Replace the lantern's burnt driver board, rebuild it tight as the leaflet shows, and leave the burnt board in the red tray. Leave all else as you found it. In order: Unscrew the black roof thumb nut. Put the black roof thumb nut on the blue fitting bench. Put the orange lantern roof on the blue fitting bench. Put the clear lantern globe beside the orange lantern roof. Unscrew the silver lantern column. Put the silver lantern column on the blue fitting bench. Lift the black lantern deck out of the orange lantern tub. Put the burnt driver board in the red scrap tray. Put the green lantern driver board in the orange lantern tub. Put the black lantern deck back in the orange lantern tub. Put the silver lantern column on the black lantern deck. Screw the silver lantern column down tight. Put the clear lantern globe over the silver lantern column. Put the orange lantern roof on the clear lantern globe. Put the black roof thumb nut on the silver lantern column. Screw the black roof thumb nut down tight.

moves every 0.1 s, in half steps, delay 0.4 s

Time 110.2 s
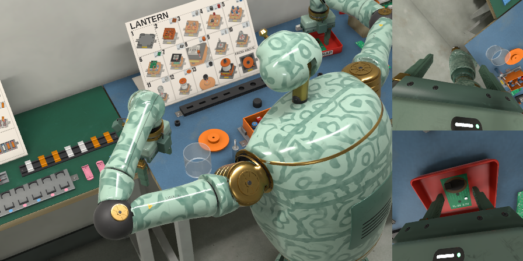C545 R583865715501600500596500528068e623799655 L452813533500600500546500589110e437777464

R498432489
R493440464500498500500
R483456435500496500500
R477470409500494500500
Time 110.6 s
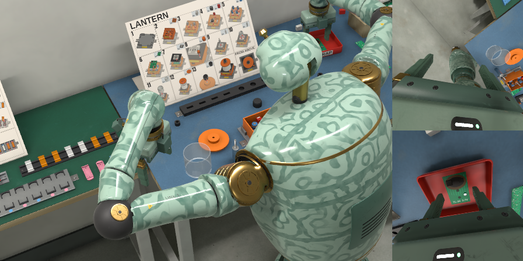C545 R582856715500600500596500528068e624797655 L452813533500600500546500589110e437776464

R472480389497492500500
R470488380497492500500
R468492377497492500500
R459494379497492500500
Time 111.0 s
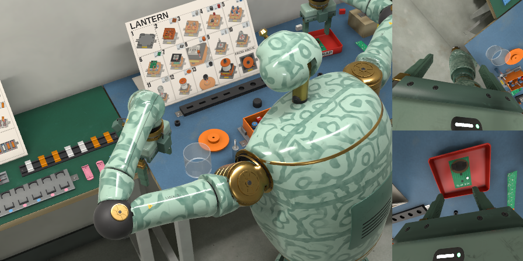C545 R580846705500600501595499530068e629795652 L452813533500600500546500589110e437776465

R449496386497492500500
R438498395497492500500
R430496407497492500500
R441496429e455492528
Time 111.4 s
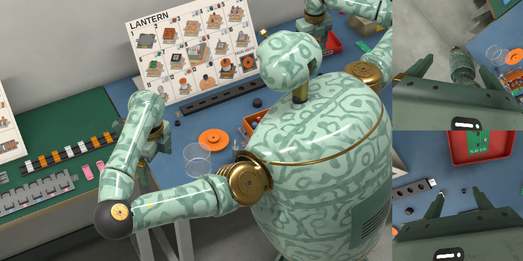C545 R571843676500600501593499536068e637794647 L452813533500600500546500589110e437776465

R459498453498496501500
R479498476
hold
R500500497
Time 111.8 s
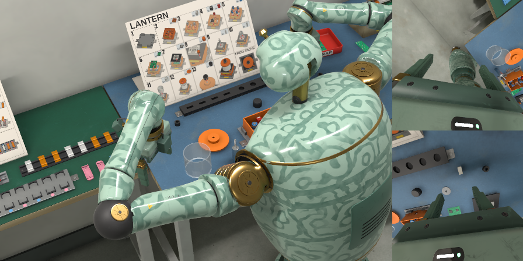C545 R559843658501600501591499541068e632795650 L451813533500600500546500589110e437776465

hold
hold
B493504500
B480510500
R502496493500500500500 B468515500
